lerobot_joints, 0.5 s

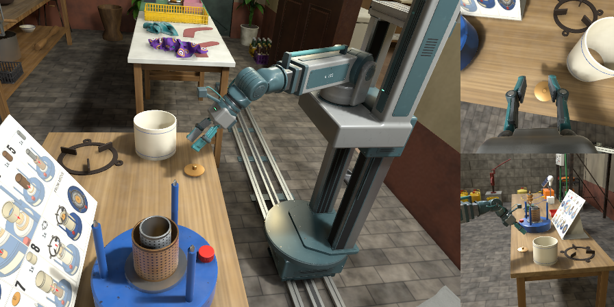R joints -29 91 11 14 -17 -52 -155, 623 263 128, 66 12 -74, 17 -99 0, 42. Torso joints 593. Camera 723 1082 637, -21 -81 -55, -98 18 10
{"j1.pos": -29.3, "j2.pos": 91.5, "j3.pos": 10.7, "j4.pos": 13.5, "j5.pos": -16.6, "j6.pos": -51.9, "j7.pos": -154.8, "grip.pos": 43, "t1.pos": 593.3}

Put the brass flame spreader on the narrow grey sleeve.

{"j1.pos": -27.9, "j2.pos": 86.2, "j3.pos": 4.7, "j4.pos": 7.4, "j5.pos": -17.9, "j6.pos": -47.3, "j7.pos": -152.9, "grip.pos": 43, "t1.pos": 593.3}
